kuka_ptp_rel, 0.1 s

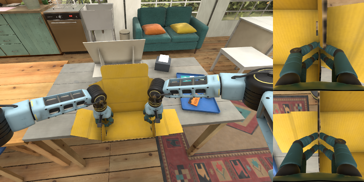R joints 91 34 -113 98 -92 67 156, 460 -123 833, 0 0 -100, 2 100 0, 0, tips 19 -6 130, 19 7 131, -19 7 130, -19 -6 130. L joints 75 32 -97 89 -103 75 148, 482 124 802, 0 0 -100, 2 100 0, 0, tips 19 5 131, 19 -9 130, -19 -6 131, -19 10 131. Torso joints 689. Base. Head -6 46. Camera 133 -8 1391, 69 -7 -72, -10 -99 0

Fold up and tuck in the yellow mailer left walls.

R: PTP_REL {A1 -0.87, A2 -0.71, A3 -0.14, A4 -1.31, A5 -0.25, A6 -0.57, A7 -0.39}
R: SET_thumb({thumb_x -0.2, thumb_y 1.0, thumb_z -1.0})
R: SET_index({index_x 0.0, index_y -1.0, index_z -1.0})
R: SET_middle({middle_x 0.0, middle_y -1.2, middle_z -0.3})
R: SET_ring({ring_x 0.0, ring_y 1.7, ring_z -1.1})
L: PTP_REL {A1 -0.01, A2 -0.08, A3 0.01, A4 -0.16, A5 0.05, A6 0.01, A7 -0.10}
L: GRIP(12.8)
L: SET_thumb({thumb_x 0.0, thumb_y 2.7, thumb_z 0.0})
L: SET_index({index_x 0.0, index_y -3.1, index_z 0.8})
L: SET_middle({middle_x 0.0, middle_y -2.8, middle_z 1.1})
L: SET_ring({ring_x 0.0, ring_y 1.8, ring_z 0.0})
